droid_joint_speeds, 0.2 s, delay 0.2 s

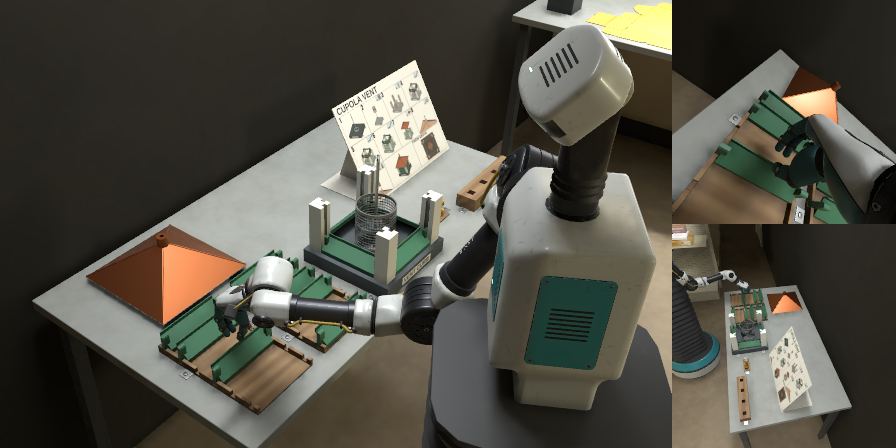R joints 21 3 68 -18 -57 35, 556 -305 77, 0 0 -100, 87 -49 0, 14, tips 15 32 125, 24 62 125, 6 61 125, -10 40 66, -21 39 60. Torso joints 458. Base. Camera 189 850 1222, 10 -81 -58, -99 -13 1

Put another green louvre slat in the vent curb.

[-0.03, -0.02, -0.10, -0.05, 0.13, 0.06, 0.85, 0.000, 0.000, 0.000, 0.000, 0.000, 0.000, 0.000, 0.000, 0.000, 0.000, 0.000, 0.000, 0.000, 0.000, 0.000, 0.000, 0.000, 0.000, 0.00]
